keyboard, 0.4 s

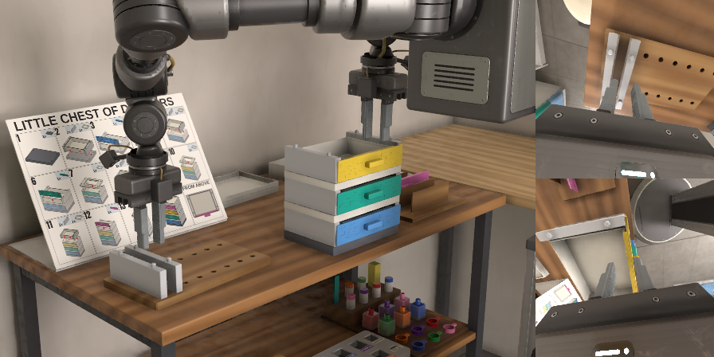R 212 358 1566, 0 100 0, 72 0 -69, 31. L -204 486 1319, 0 100 0, 68 0 74, 24. Camera 1361, 0 28 96, 100 0 0

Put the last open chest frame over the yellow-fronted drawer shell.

R> d20 r9 w80 q15 z16
